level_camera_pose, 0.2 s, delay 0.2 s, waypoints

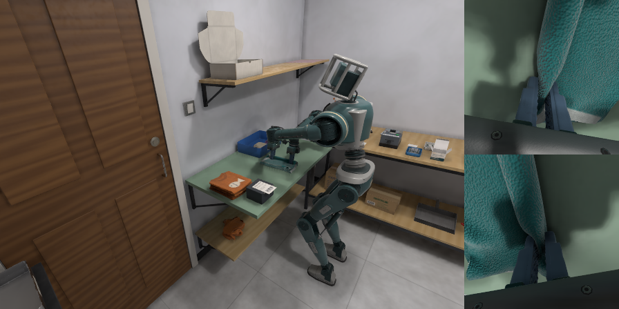R 371 782 1440, -11 99 -12, 60 16 78, 10. L 251 784 1530, -10 98 -14, -61 -17 -77, 10. Base. Camera 806, -3 43 90, 100 7 0
R593696610489599488560516578010 L563696632490598486439483423010 B500500500

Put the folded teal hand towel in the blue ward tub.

R593695610490599489560515578005 L562695632490599487439484422006
